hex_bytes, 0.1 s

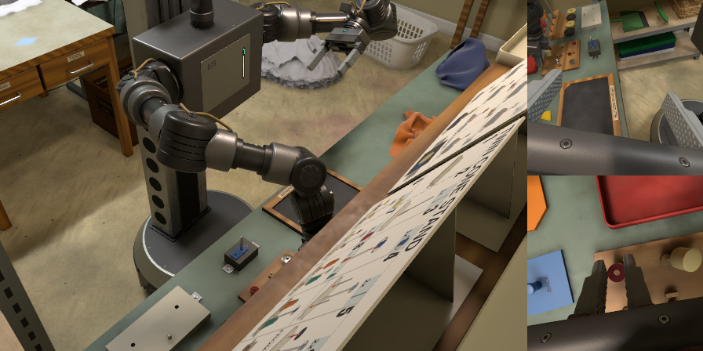R 188 923 660, 29 92 -24, -64 0 -77, 19. L 190 672 1146, -58 48 -66, -55 36 75, 110. Base. Camera 980, 3 68 73, 100 -4 0

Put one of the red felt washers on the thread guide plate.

7A283271C8238047ACE0E800800800800800800000800800800
